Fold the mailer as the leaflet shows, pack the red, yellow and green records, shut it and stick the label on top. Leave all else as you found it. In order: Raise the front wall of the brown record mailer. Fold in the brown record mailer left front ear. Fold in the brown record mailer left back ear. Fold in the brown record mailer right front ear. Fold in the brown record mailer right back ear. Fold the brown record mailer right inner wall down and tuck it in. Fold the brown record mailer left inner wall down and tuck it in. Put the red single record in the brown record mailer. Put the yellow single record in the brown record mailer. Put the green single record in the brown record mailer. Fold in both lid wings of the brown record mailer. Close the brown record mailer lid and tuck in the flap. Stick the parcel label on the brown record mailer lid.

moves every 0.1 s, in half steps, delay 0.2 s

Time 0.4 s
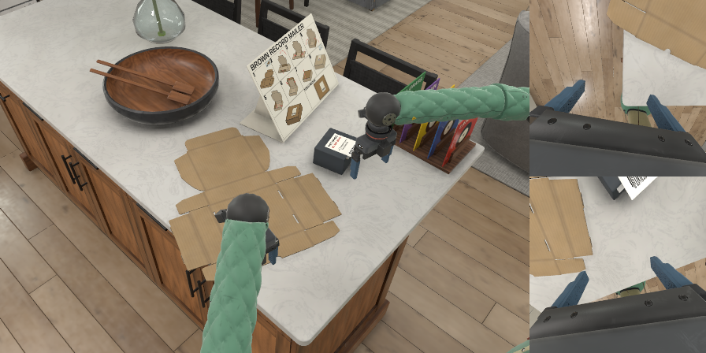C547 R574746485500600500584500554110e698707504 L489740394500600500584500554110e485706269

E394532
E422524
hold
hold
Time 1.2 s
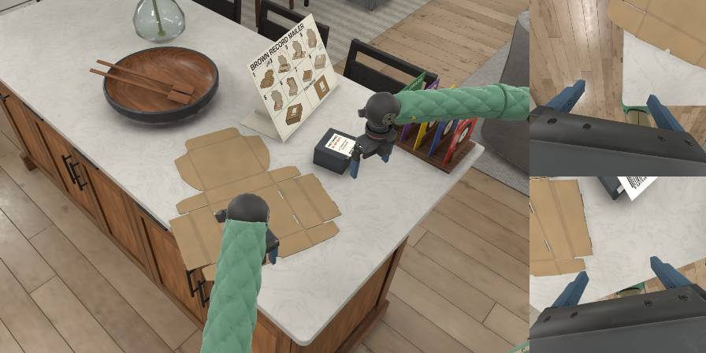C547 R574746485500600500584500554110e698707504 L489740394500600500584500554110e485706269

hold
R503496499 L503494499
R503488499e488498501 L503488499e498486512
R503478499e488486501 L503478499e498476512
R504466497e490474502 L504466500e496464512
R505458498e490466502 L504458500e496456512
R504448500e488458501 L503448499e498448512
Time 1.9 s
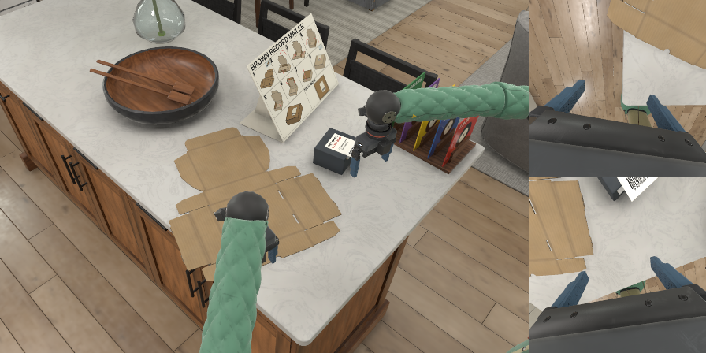C547 R574743485500600500584500554110e698703504 L489738394500600500584500554110e485702269

R503444499e488458498 L503442499e498448512
R503440499e488456498 L503438499e498448512
R503448499e488460501 L503446499e498450512
R503450499e488462501 L503450499e499450511
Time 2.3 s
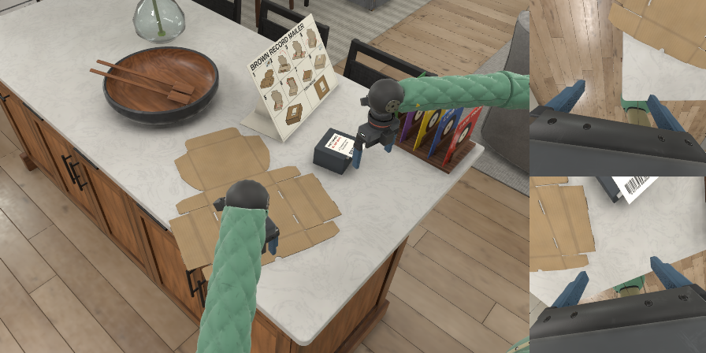C547 R574733485500600500584500554110e698693504 L489727394500600500584500554110e485692269

R503454499e488462501 L504454500e499452511
R504458500e488466501 L504458500e497456510
R504456500e488464501 L503456499e496454512
R503452499e488462501 L503452499e497450510
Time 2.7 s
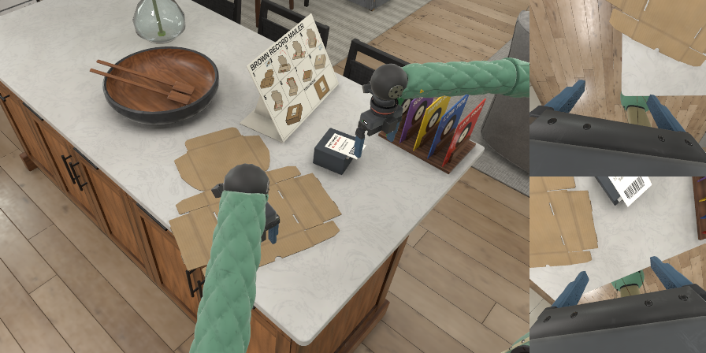C547 R574723485500600500584500554110e698684504 L489718394500600500584500554110e485683269

R504450497e488460501 L504450497e499450511
R504454497e488462501 L505452498e498452512
R503456499e488464501 L504454500e498454512
R503456499e487464500 L503454499e498452512
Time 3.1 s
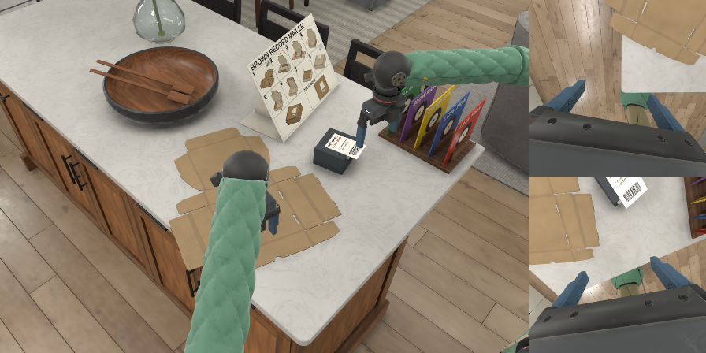C547 R574714485500600500584500554110e698674504 L489708394500600500584500554110e485674269

R503456499e488466501 L503456499e498454512
R504460500e488468501 L503460499e496456512
R504456500e488464501 L504456500e496454512
R504454500e488464501 L505454498e498452512
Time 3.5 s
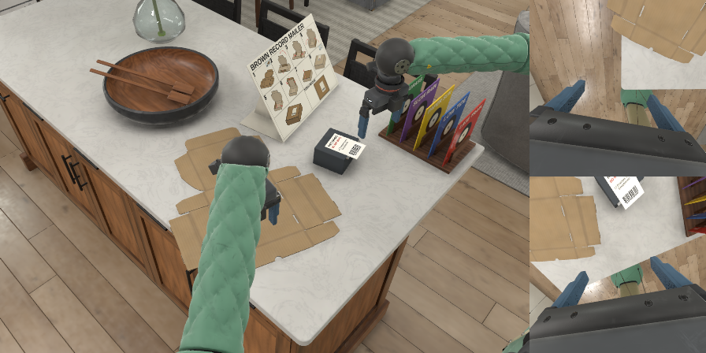C547 R574705485500600500584500554110e698666504 L489700394500600500584500554110e485665269

R504454497e487464500 L505452498e498452512
R504456497e487464500 L503454499e498454512
R503456499e487466500 L503456499e498456512
R503460499e487470500 L503460499e498458512
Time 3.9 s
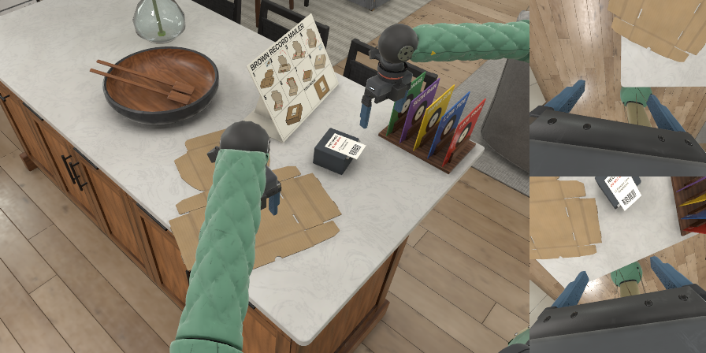C547 R574697485500600500584500554110e699657504 L489691394500600500584500554110e485656269

R503466499e487472503 L504464500e496460512
R504476500e487476503 L504474500e496464512
R504486500 Le496476512
L504494497
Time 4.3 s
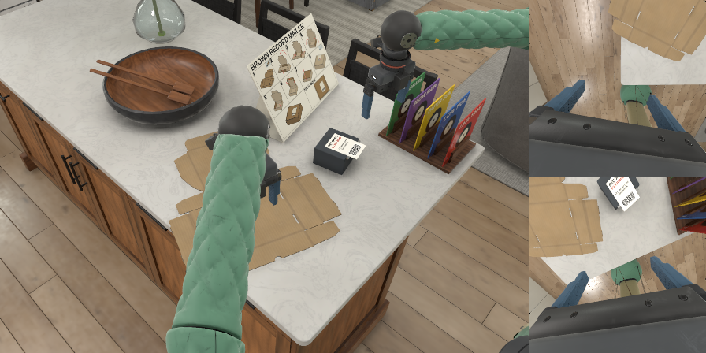C547 R574690485500600500584500554110e699650504 L489684394500600500584500554110e485649269

hold
hold
hold
hold
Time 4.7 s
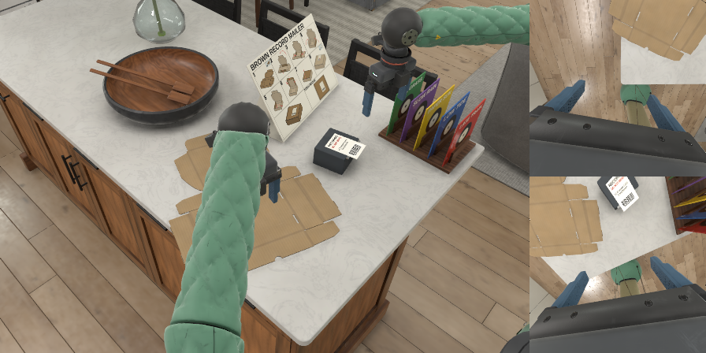C547 R574689485500600500584500554110e699649504 L489683394500600500584500554110e485648269

B500504501
B499512502
B498522503
L497498494 B497532505
B496540507
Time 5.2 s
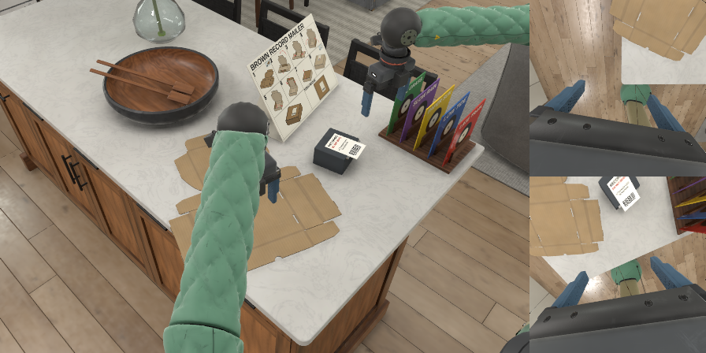C547 R572689484500600500584500554110e693649501 L487683392500600500584500554110e481649264

B496544508
B496544508
B496542508
B496535506
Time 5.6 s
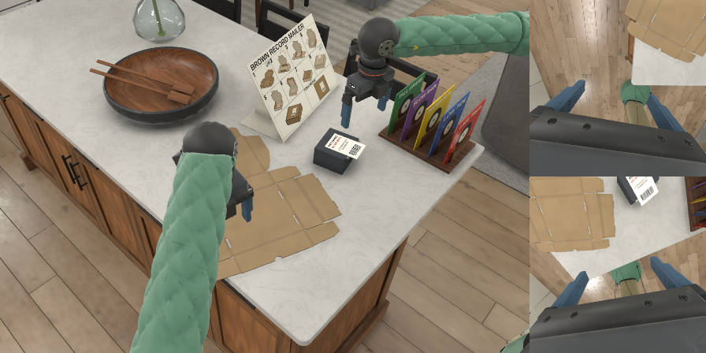C547 R554689470500600500583500556110e676649491 L471683377500600500583500556110e469649250

B497527505
B499516503
hold
hold
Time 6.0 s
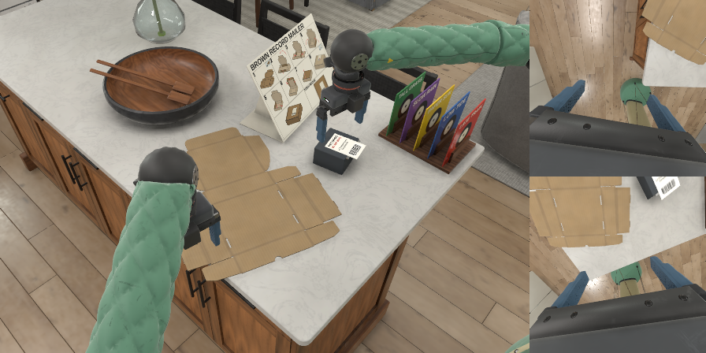C547 R542689460500600500582500557110e667649484 L461683365500600500582500557110e461647241

hold
hold
hold
hold
